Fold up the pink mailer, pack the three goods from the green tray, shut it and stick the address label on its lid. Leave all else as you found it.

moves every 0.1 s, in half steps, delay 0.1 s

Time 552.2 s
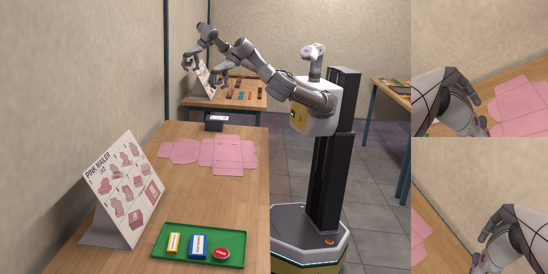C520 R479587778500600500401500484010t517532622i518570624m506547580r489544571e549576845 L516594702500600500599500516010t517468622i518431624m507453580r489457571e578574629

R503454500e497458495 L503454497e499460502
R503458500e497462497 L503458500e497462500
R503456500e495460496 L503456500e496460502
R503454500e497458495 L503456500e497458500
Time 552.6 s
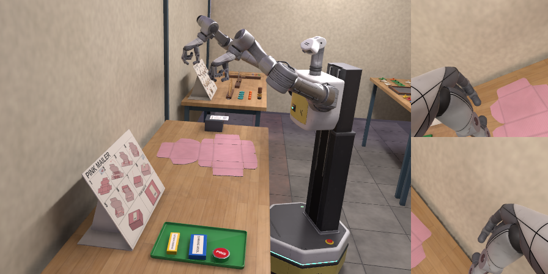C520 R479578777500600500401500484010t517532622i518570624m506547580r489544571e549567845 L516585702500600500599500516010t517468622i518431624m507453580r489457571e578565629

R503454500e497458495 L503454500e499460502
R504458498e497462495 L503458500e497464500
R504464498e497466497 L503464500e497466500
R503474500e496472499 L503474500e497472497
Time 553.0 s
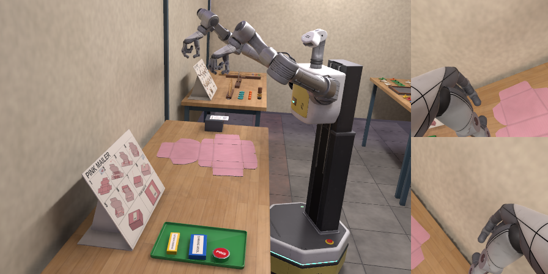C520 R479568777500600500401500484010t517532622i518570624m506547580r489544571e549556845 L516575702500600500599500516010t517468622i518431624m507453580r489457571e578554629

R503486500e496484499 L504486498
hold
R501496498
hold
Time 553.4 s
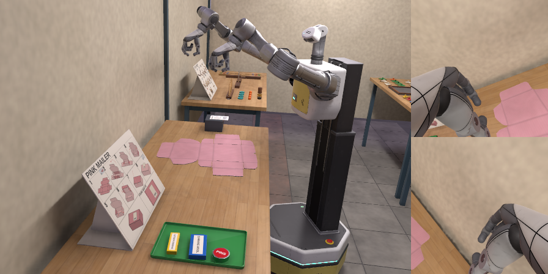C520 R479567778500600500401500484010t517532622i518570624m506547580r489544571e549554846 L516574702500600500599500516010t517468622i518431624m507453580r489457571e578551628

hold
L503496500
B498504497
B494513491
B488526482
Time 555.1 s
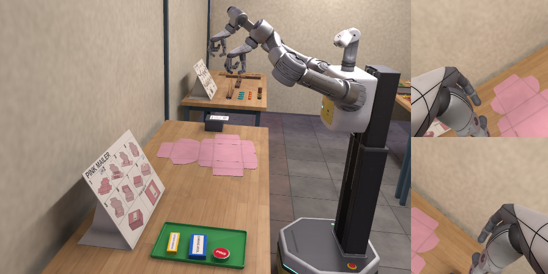C520 R515566771500600500400500506010t517532622i518570624m506547580r489544571e599554822 L534574688500600500600500493010t517468622i518431624m507453580r489457571e577551604

hold
hold
hold
hold
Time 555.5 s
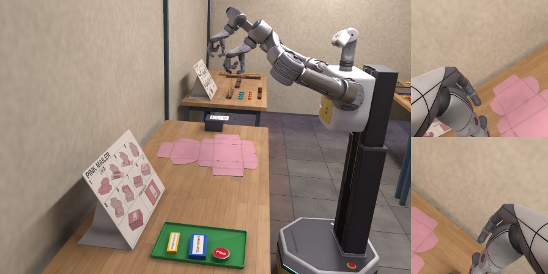C520 R515567772500600500400500506010t517532622i518570624m506547580r489544571e599554822 L533574690500600500600500494010t517468622i518431624m507453580r489457571e577551604

hold
hold
hold
R505530494500500497500 L494528485500500497500
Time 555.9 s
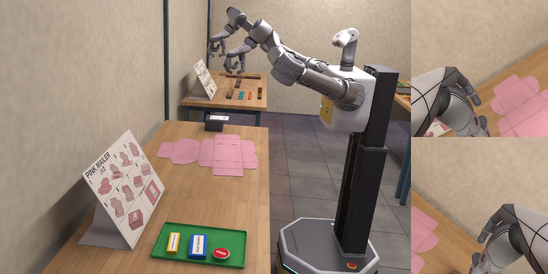C520 R515567772500600500400500506010t517532622i518570624m506547580r489544571e599554822 L533574690500600500600500494010t517468622i518431624m507453580r489457571e577551604

R506566489499500494500 L483560471499500494500
R501592486501500493500 L472582462501500493500
R500600484499500492500 L470590461501500493500
R503602484499500492500 L473592457499500492500
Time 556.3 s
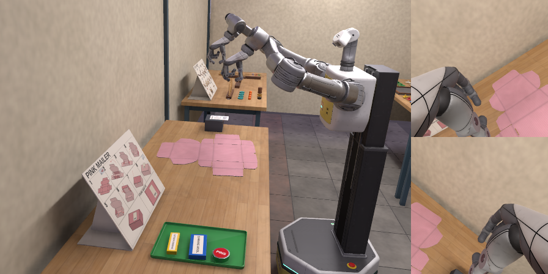C520 R515579770504600500400504506010t517532622i518570624m506547580r489544571e598559824 L530585685504600500600496494010t517468622i518431624m507453580r489457571e577558600

R506600487499500492500 L474590459499500492500
R507598488499498492500 L474590459499500492500
R506602487499498492500 L471592459501498493500e505548478
R503602487499500492500 L471592459501498493500
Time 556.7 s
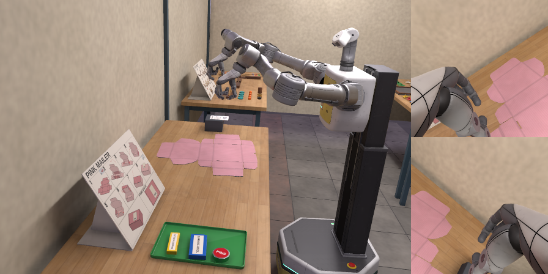C520 R516604767511599499401511506010t517532622i518570624m506547580r489544571e596571826 L523607675511599499599489494010t517468622i518431624m507453580r489457571e579572592

R503602487499500492500 L473592460499500492500
R506602487499500492500 L473592460499500492500
R504600488499500492500 L473592463501500493500
R504600488499500492500 L475594464499500494500
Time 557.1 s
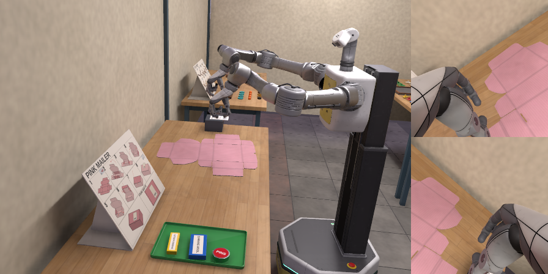C520 R516623765516599499402516506010t517532622i518570624m506547580r489544571e595579826 L517625668517598499598483494010t517468622i518431624m507453580r489457571e579580589

R504600488501500493500 L478594467499500494500e500544497
R502598491501500493500 L481594472499498494500
R502592494499500494500 L486590479499498494500
R503576497 L493576489
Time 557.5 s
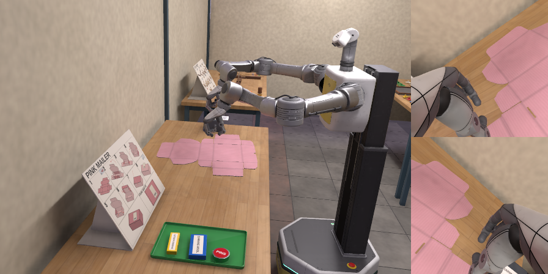C520 R517645762523597499403523506010t517532622i518570624m506547580r489544571e592589823 L512645661523597499597477494010t517468622i518431624m507453580r489457571e580589588

R503558500 L500558497500500500500
R504532501 L504532501
R503510500500500500500
R503498500
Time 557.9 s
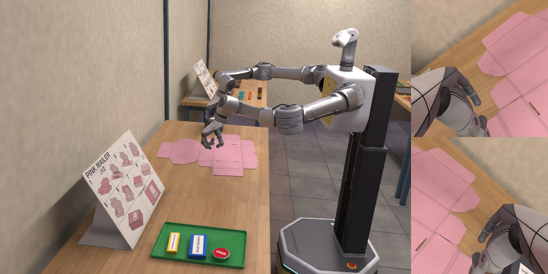C520 R517658762524597499403524506010t517532622i518570624m506547580r489544571e592595823 L511658660524597499597476495010t517468622i518431624m507453580r489457571e580597588

hold
R501502498 L501502498
R501524498 L501524498
R503552500 L503552500
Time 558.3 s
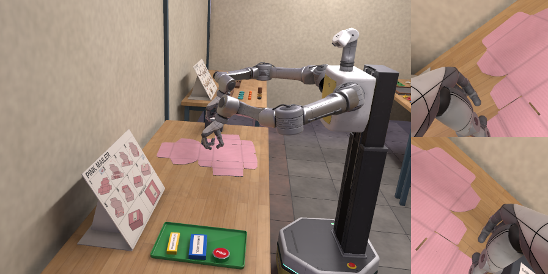C520 R517659762524597499403524505010t517532622i518570624m506547580r489544571e592597822 L511659659524597499597476495010t517468622i518431624m507453580r489457571e580598588

R503572500 L503572500
R503580500 L503582500e502544510
R504574498 L504574498e501540511
R506564499 L504562498e501536511
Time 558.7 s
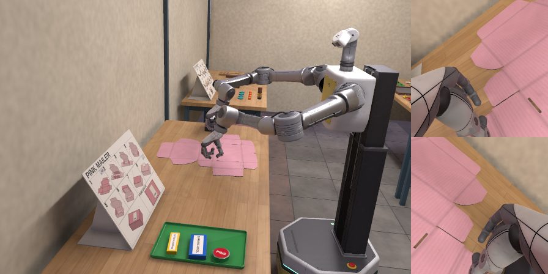C520 R517673762525597499403525505010t517532622i518570624m506547580r489544571e592603821 L511673659524597499597476495010t517468622i518431624m507453580r489457571e581605589

R503548500 L503548500e502532510
R503534500 L503534500e500522510
R503516500 L503518500
Ri499502501 L506512499i499498501
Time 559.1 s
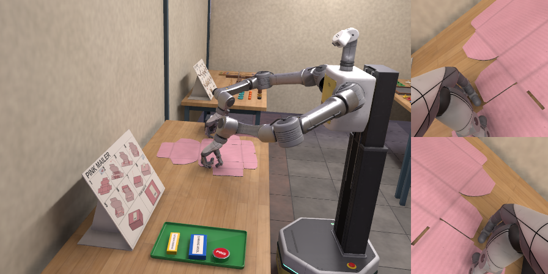C520 R517683762524597499403524506009t517532622i519568622m506547580r489544571e592608820 L511683659523597499597477495009t517468622i519432622m507453580r489457571e581610591

Li499498502
R504510501i499503502 Li499497502
R504510501 Li499496503 B499501499
Ri499504503 B495508494
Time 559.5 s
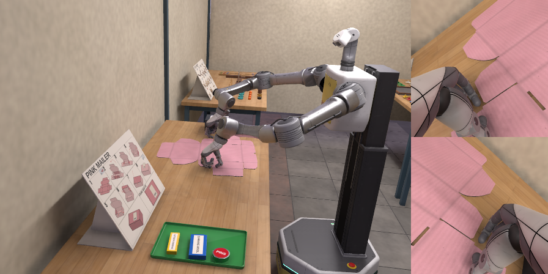C520 R517683762523597499403523506009t517532622i518568622m506547580r489544571e592608819 L511684659523597499597477495009t517468622i518433622m507453580r489457571e582611591

Li499495504 B487521485
Ri499504504 B480534477
Li499496504 B476539473
Ri499503504 B478536476
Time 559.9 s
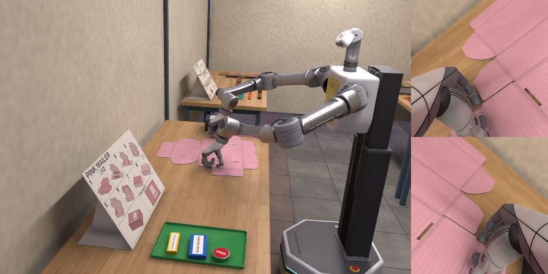C520 R523683761522597497403523509010t517532622i518569622m506547580r489544571e601608815 L513683659522597498597478491010t517468622i518431623m507453580r489457571e581610586

B484525483
B494511492
Li498495504
hold
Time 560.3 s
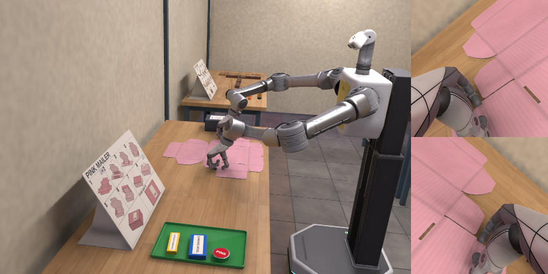C520 R533683756523597497404523514010t517532622i518569624m506547580r489544571e613609807 L518683655522597497596477486009t517468622i518433623m507453580r489457571e581611581

Li498491504
Ri498508504
Ri497508504 Li497489504
Ri497508504 Li497489504
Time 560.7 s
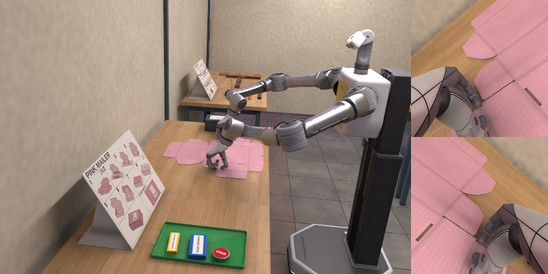C520 R532683756523597497404523514009t517532622i519567623m506547580r489544571e613609808 L518683655522597497596477486008t517468622i518434623m507453580r489457571e581611581

Ri497509504 Li497488505
hold
Ri497510504 Li497487505
R499500502500500500500 L499500502500500500500i497486505
R493480502500500503500i497510504 L495478503500500503500
R486448502501500508500i497510503 L486448504501500508500i497487504
R486416499503500515500i499503500 L487418507502500514500i499495500
